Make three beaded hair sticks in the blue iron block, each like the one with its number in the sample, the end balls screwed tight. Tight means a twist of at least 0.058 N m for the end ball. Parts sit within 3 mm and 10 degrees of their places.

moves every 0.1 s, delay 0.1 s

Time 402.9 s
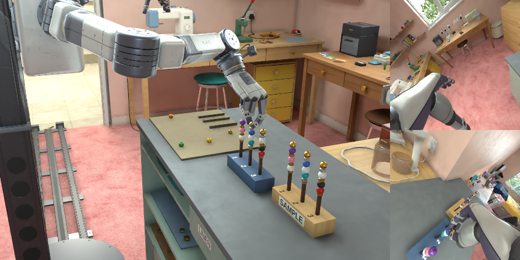C522 R543602528501600501568500427004t516537624i523553625m506560625r490543556l478542551e473545481 L458549723500600500422500437096t515512623i521394624m504394625r487393622l472396602e368538732

R499501500500543502500t499512496
R499500500500526502500t499508498i500498500m500494498
R499501500500505501500t500502500i500499500m500499500
R499501500499485501500t500499500i500502500m500502500
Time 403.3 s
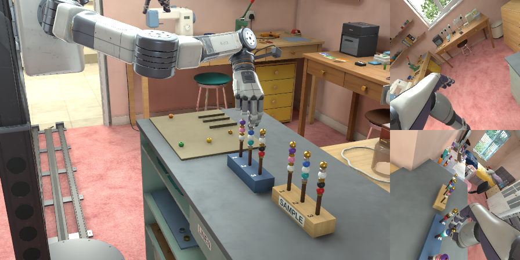C522 R543602528500600500516500401005t515536624i524553625m506560625r490543556l478542551e483548492 L458549723500600500422500437096t515512623i521394624m504394625r487393622l472396602e368538732

R500501500500464500500t500497500i500504500m500504500
R500501500500450500500t500496500i500505500m500504500
R500501499500442500500t500497500
R499499500500441500500i500505500m500499500r500499502l500499501
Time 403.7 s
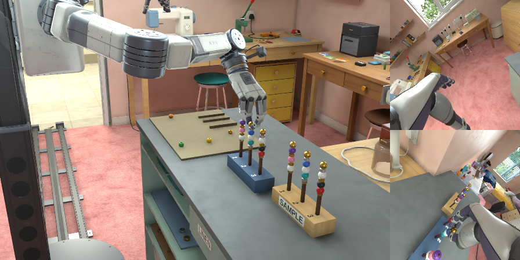C522 R543602528500600500551500414011t515533625i524557625m506563626r490543556l478542551e477547486 L458549723500600500422500437096t515512623i521394624m504394625r487393622l472396602e368538732

R499499500500440500500i500504500m500499500r500496503l500500503
R499499500500441499500t500499500r500499505l500499504
R500499500501443499500r500499503
R500499500501446499500i500501501r500501505l501498505
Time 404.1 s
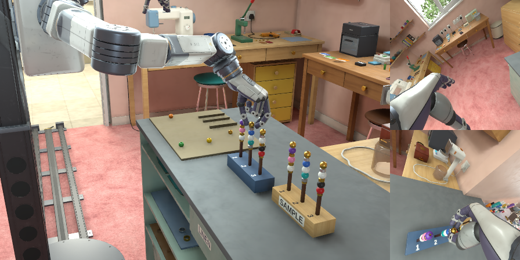C522 R543602528499600499598501482016t515531624i524562625m506563626r490541560l478541554e464542473 L458549723500600500422500437096t515512623i521394624m504394625r487393622l472396602e368538732

R501498500501452499500i500501500r500499505l501498503
R501499499501456499500m501500500l501499503
R501499499501458499500r500500502
R501499499501459499500r500500501l500500501
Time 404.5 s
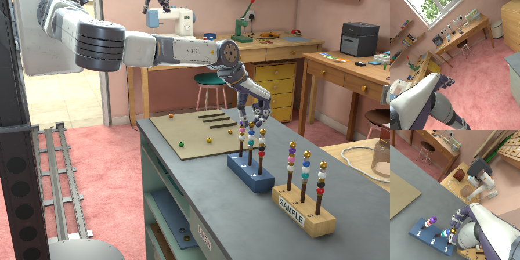C522 R543602528499600499593501536016t515531624i524562625m506563626r490540565l479539558e457539469 L458549723500600500422500437096t515512623i521394624m504394625r487393622l472396602e368538732

R501499500501460499500r500500501l500500501
R501499501500461500500t500505500i500496500m500494500
R501499500500466500500e515503508
R501499501500474500500t500505500m500494500
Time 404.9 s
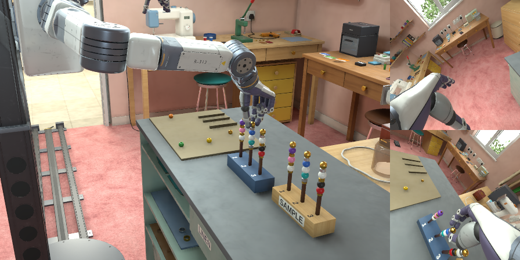C522 R543602528500600500558500582013t516533625i524561625m507560626r490540566l479539560e459540470 L458549723500600500422500437096t515512623i521394624m504394625r487393622l472396602e368538732

Rt499500499i500496500m500499499
R500500500500498500500t499500499i500496500
R499500499500509500500i500496500
R499500499500518500500i500495500
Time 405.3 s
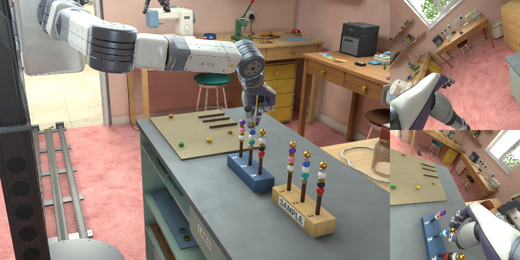C522 R543602528500600500545500589010t516532624i524556625m507559626r490540566l479539560e462540472 L458549723500600500422500437096t515512623i521394624m504394625r487393622l472396602e368537732

R500500500500528500500i500498500
R500500500500536500500t500506499i499499499m499497499r500500499l500500499
R500500500500540500500t501511497i499498498m499495498r500500497l501500497
R499500501500540500500t502514496i499496498m499493497
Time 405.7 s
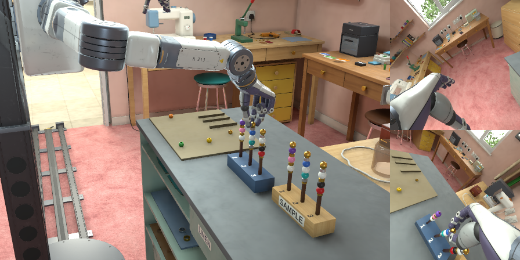C522 R543602528500600500574501567008t515533624i524554625m506559625r490540565l478539559e458539470 L458549723500600500422500437096t515512623i521394624m504394625r487393622l472396602e368537732

R500500501500540500500t502512496r500500497l501501497
R500500501500542500500m500492497r500500497l501500497
R501500500500547499500l500500498
R501500500500552499500r500500497l500500498
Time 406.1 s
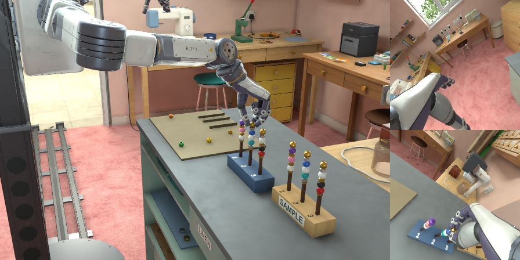C522 R543602528499600500598501520006t516536624i524553624m506559625r490540561l479539555e457539469 L458549723500600500422500437096t515512623i521394624m504394625r487393622l472396602e368537732

R501500500500555500500l500500498
R501500500500557500500r500501497l500501498
R501500500500559500500
R501501500500560501500e540515535
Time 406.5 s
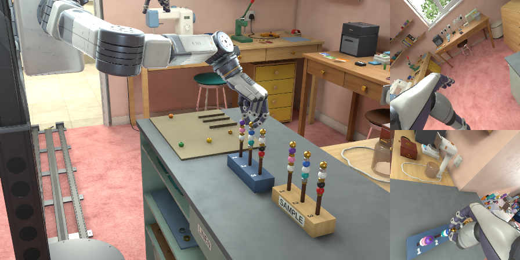C522 R543602528500600501587500451006t516535624i524553624m506559626r490541558l479540553e466543475 L458549723500600500422500437096t515512623i521394624m504394625r487393622l472396602e368537732

R500500500500559501500t500511497m499491496r499501498l500501499
R499500500499556501500
R499500501499544501500
R499501501499528502500t500508497i499498499m500494497e516504520
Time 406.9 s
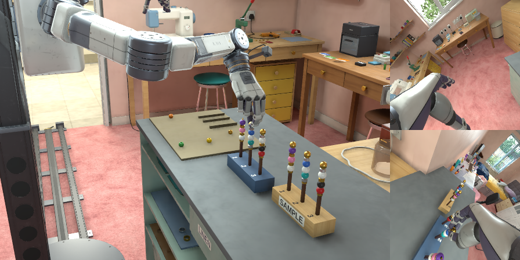C522 R543602528501600500531500405005t515535624i524553624m506559626r490542556l478541552e479548488 L458549723500600500422500437096t515512623i521394624m504394625r487393622l472396602e368537732

R499500500500507501500t500502499i500499500m500498499
R499500499500487501500t500499500i500502500m500501500r500500501
R499500499500465500500t501497500i500504500m500503500
R499501499500449500500t501495500i501508500m500505500l500500501
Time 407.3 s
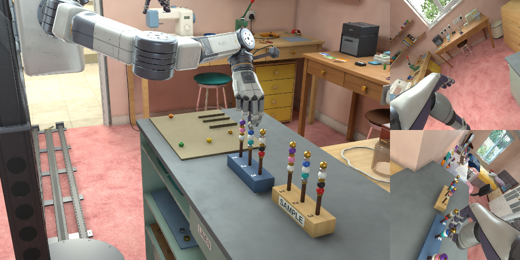C522 R543602528500600500527500404008t515534624i524554624m506560626r490541557l478541552e482549492 L458549723500600500422500437096t515512623i521394624m504394625r487393622l472396602e368538732

R499501500500439500500t500494500i501511501m500506500r500500503l500500503
R499500500500437500500t500497500i500508501m500503500r500499504l500499503
R500499500500437500500l500500503
R500499500500438500500r501498504l501498504
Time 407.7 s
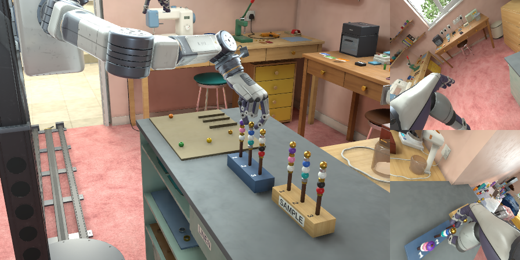C522 R543602528500600500581500441021t515529624i524564625m506566626r490541560l478541554e470545479 L458549723500600500422500437096t515512623i521394624m504394625r487393622l472396602e368538732

R500499500501443499500
R500499500501449499500r500499503l501499503
R500499500501453499500
R501499500501456499500l500500502
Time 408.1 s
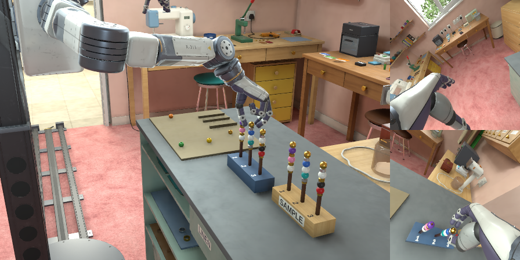C522 R543602528499600499598501519021t515529624i524565625m506566626r490539564l479539558e459540470 L458549723500600500422500437096t515512623i521394624m504394625r487393622l472396602e368538732

R501499499501458500500r500501501l500500501
R501500499501459500500r500501501
R501500500501458500500r500501501
R501500500501457499500
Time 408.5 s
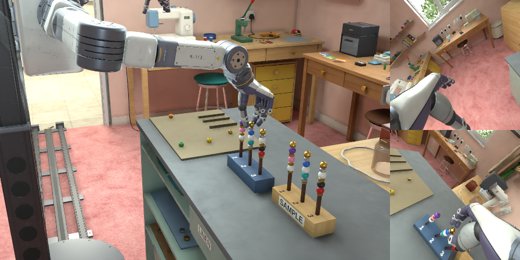C522 R543602528499600499574501567021t515529624i524565625m506566626r490540565l479539560e457539469 L458549723500600500422500437096t515512623i521394624m504394625r487393622l472396602e368537732

R501499501501460499500e519506511
R501499501501467499500
R501499501500478500500
R500500500500488500500
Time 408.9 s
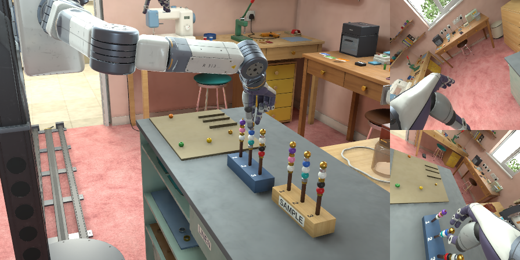C522 R543602528500600500535499594021t515529624i524565625m506566626r490540566l479539560e463541473 L458549723500600500422500437096t515512623i521394624m504394625r487393622l472396602e368538732

hold
hold
hold
R499501499m500499499
R499502497t500505499i500498500m500496499r500500499l500500499
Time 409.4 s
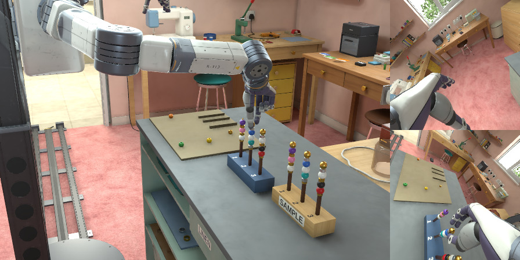C522 R543602528500600501528499596021t515529624i524565625m506566626r490540566l479539560e465542474 L458549723500600500422500437096t515512623i521394624m504394625r487393622l472396602e368538732

Rt500504500i500496500m501495500r500500501l501500500
Ri500496500
Rt499502501i500495500m500496500r500500501
Rt499502501i500495500m500495500
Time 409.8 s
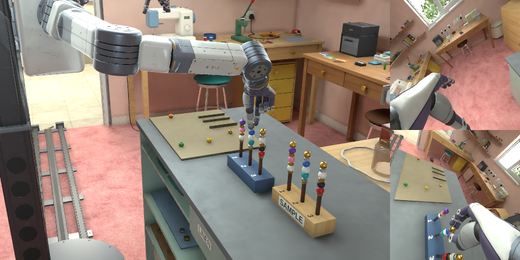C522 R543602528500600501528499596014t516532624i524562625m506561625r490540566l479539559e465542474 L458549723500600500422500437096t515512623i521394624m504394625r487393622l472396602e368538732

Rt500503500i500495500m500495500
Rt500499500i500495500m500501500
Rt501507498i500498499m500498499r500500499
Rt501514496i499496498m499495497r500500497l500500498
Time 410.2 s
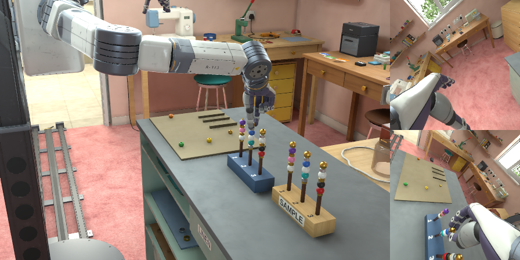C522 R543602528500600500528500596011t515532625i524556626m507559626r490540566l479539560e465542474 L458549723500600500422500437096t515512623i521394624m504394625r487393622l472396602e368538732

Rt501515496l500500497
Ri498495498m499494497r500500497
Rt501512496i498494498m500493497r500500497l501500497
Rr500500497
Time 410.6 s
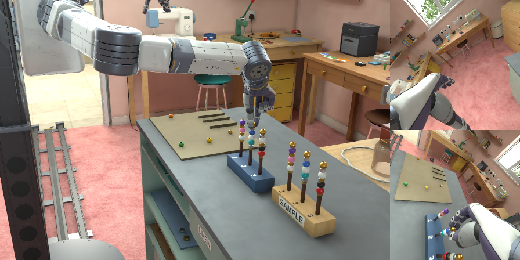C522 R543602527500600500528500596007t515535624i524557625m506558625r490540563l479539557e465542474 L458549723500600500422500437096t515512623i521394624m504394625r487393622l472396602e368538732

Rr500500497l500500498
Rr500500497l500500498
hold
R500500500500502500500r500501497l500501498
R500500501500505500500
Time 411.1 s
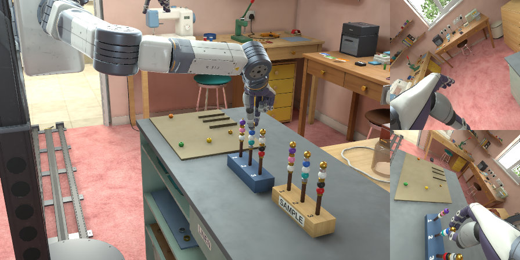C522 R543602527500600500529500596007t515535624i523557625m506558625r491540559l479539553e465542474 L458549723500600500422500437096t515512623i521394624m504394625r487393622l472396602e368538732

R499500501500510500500
R498500501500516500500r499501499l500501499
R499500501500524500500
R499500501500532500500
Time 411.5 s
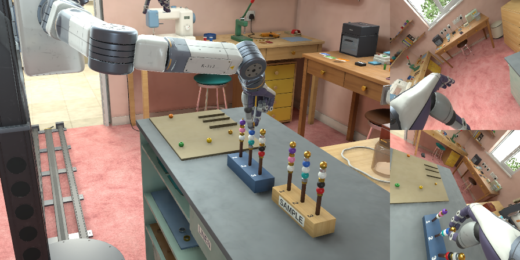C522 R543602528500600500540500592007t515535624i523557625m506558625r490541557l479541552e462541472 L458549723500600500422500437096t515512623i521394624m504394625r487393622l472396602e368538732

R499501500500538500500t501511497i499494498r500502499l500501499
R499500500500539500500t501512496
R499500501500540500500t502515495i499492497m499491496
R500500501500540500500t503517494
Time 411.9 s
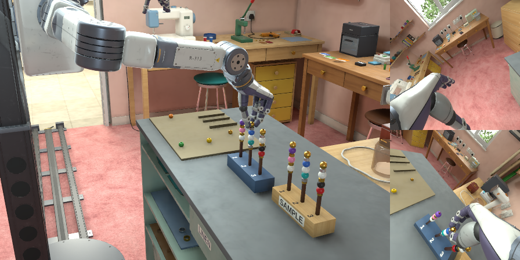C522 R542602528500600500576500565007t514535624i523557625m506559625r490543556l478542551e457539469 L458549723500600500422500437096t515512623i521394624m504394625r487393622l472396602e368538732

R500500501500542500500
R501500501501542500500m500490496
R502500501501542499500t504516495
R502500501500542500500
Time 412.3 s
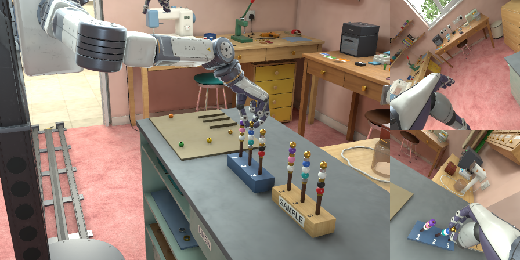C522 R542603528499600500598501518006t512536624i524556625m506559625r490543556l478542551e457539469 L458549723500600500422500437096t515512623i521394624m504394625r487393622l472396602e368538732

R501500500500542500500e524507515
R501500500500542500500t506515495m500489495
R501500500500542500500
R501500501500542501500
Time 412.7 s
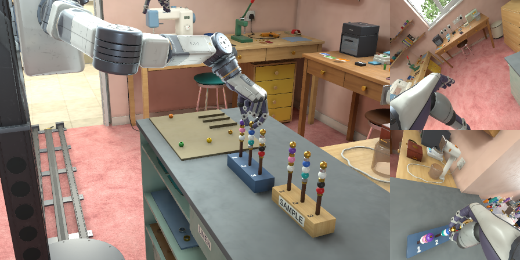C522 R543602528501600501591500459006t512536624i524556625m507559626r490543556l478542551e465542474 L458549723500600500422500437096t515512623i521394624m504394625r487393622l472396602e368538732

R501500500500539501500t507516495
R500500500499533501500
R500500500499524501500
R500500500500516501500t508516495m498488494
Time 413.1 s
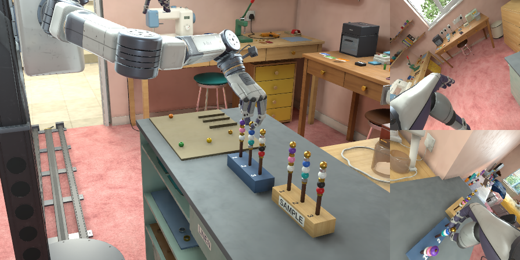C522 R543602529500600500563500422006t512536624i524555625m507560626r490543556l478542551e474546482 L458549723500600500422500437096t515512623i521394624m504394625r487393622l472396602e368538732

R500500500500511500500
R500500500500508500500
R500500500500499500500t509516495
hold
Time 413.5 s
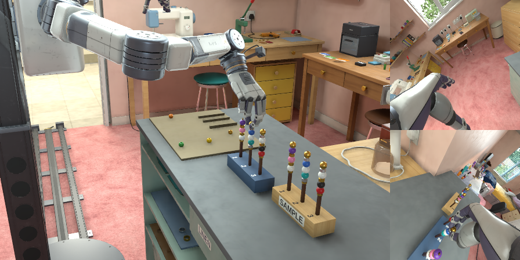C522 R543602529500600500552500414005t512536624i524555625m506559626r490543556l478542551e477547486 L458549723500600500422500437096t515512623i521394624m504394625r487393622l472396602e368538732

hold
hold
hold
R500500500500494500500
R500500499500488500500
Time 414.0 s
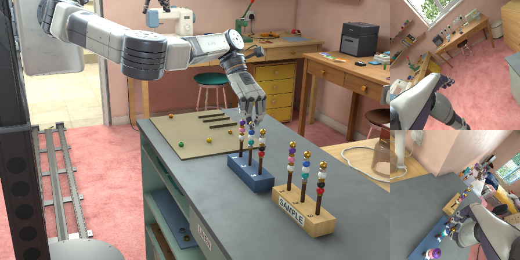C522 R543602529500600500555500416005t516536624i524555625m505559626r490543556l478542551e477547485 L458549723500600500422500437096t515512623i521394624m504394625r487393622l472396602e368538732

R499500499500485500500t503515495
R499500499500487500500t500510496i499496498m500491495
R500500500500492500500t499503499i499499500m500497499
R500500500500496500500t499499500i500501500m500502500
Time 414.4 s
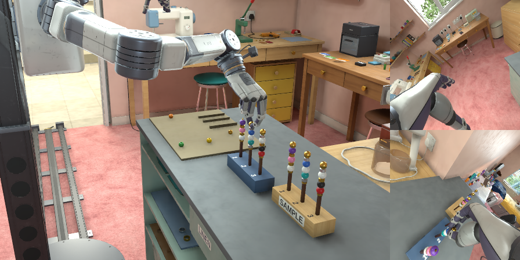C522 R543602529500600500568500426004t519537624i524554624m505559625r490543556l478542551e474546482 L458549723500600500422500437096t515512623i521394624m504394625r487393622l472396602e368538732

Rt499497500i500503500m500504500
Rt500495500i500505500m500505500
R500500500t498491500i501511501m500508500r500498504l500498504
Rt498493500i500509501m501504500r500499504l500499503
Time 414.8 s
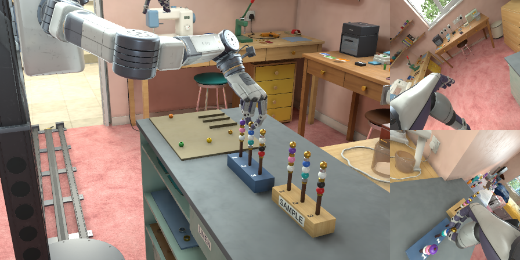C522 R543602529500600500570500429011t518534624i524557624m505563625r490543556l478542551e473546481 L458549723500600500422500437096t515512623i521394624m504394625r487393622l472396602e368538732

Rt497496500r500498507l501498505
Rl500500503
Rr500500503l500500503
Rr500500502l500500502
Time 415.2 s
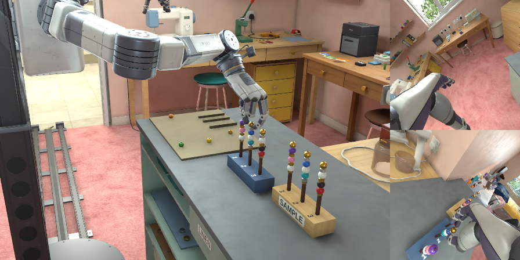C522 R543602529500600500570500429024t516527624i524566625m506567626r490540563l478540556e473546481 L458549723500600500422500437096t515512623i521394624m504394625r487393622l472396602e368538732

Rr500500502
hold
Rr500500502l501500501
Rr500500501
hold
R499500499t500503500i500498500m500498500l500499501
R498500498t500507498i499496499m500496498r500500498l500499500
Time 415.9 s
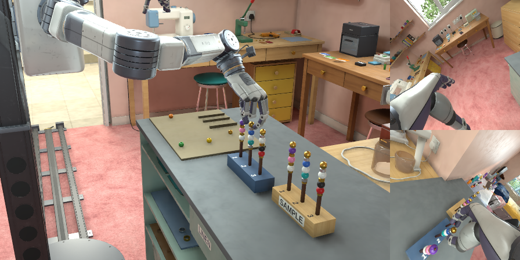C522 R543602529500600500570500429024t515527624i524566625m506567626r490540566l479540559e473546481 L458549723500600500422500437096t515512623i521394624m504394625r487393622l472396602e368538732

R498500497t500505500i500495500m500495500r500499500l500499501
Ri500495500m500495500r500500501
Rr500500501
Rt499503500i500495500m500495500
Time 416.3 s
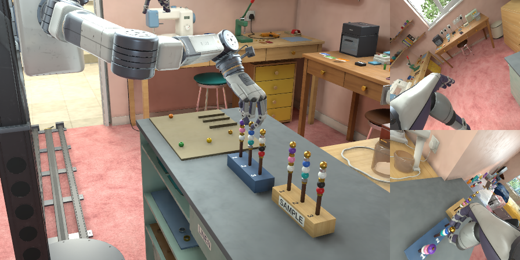C522 R542602528500600500570500429013t516532624i524561625m506561625r490540566l479539560e472546481 L458549723500600500422500437096t515512623i521394624m504394625r487393622l472396602e368538732

Rt500504500i500495500m500495500
Rt499500500i500497500m500495500
Rt500502499m500499499
Rt501508498i499497499m500499499r500500498l500501499
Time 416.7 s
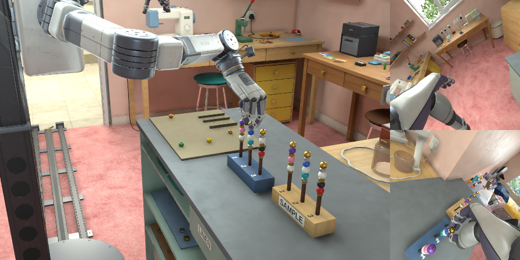C522 R542602528500600500570500429010t515532625i524558626m506557626r490540566l479539560e472546481 L458549723500600500422500437096t515512623i521394624m504394625r487393622l472396602e368538732

Rt501513496i499496498m500497498r500500497l501500497
Rt501513496i499495498r500500497
R500500500499503500500i499493498m499494498r500500497l501501497
R500500500499508500500t501511497r500500497l501500497
